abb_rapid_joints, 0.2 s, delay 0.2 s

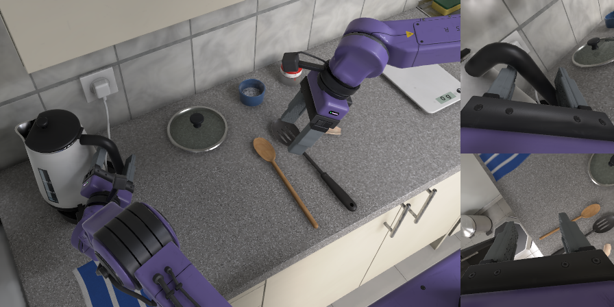R joints 138 35 62 108 112 66 -24, 474 -26 320, 18 40 -90, 91 -42 0, 66. L joints 110 15 -2 76 -75 76 142, 726 253 151, 85 -53 -4, -42 -62 -66, 60. Torso joints 842. Camera 31 367 992, 53 -31 -79, -50 -87 0
T_ROB_R: MoveAbsJ [138.3,35.0,61.5,108.2,111.9,65.9,-23.5], vmax, fine, tool0;
T_ROB_R: g_MoveTo 66.2;
T_ROB_L: MoveAbsJ [110.1,14.9,-2.4,76.2,-75.0,75.8,141.5], vmax, fine, tool0;
T_ROB_L: g_MoveTo 60.4;
Set_torso [841.9];

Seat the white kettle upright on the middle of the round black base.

T_ROB_R: MoveAbsJ [138.7,35.5,61.5,109.1,111.8,65.7,-23.1], vmax, fine, tool0;
T_ROB_L: MoveAbsJ [111.4,14.7,-2.5,78.3,-74.6,76.5,137.4], vmax, fine, tool0;
T_ROB_L: g_MoveTo 54.3;
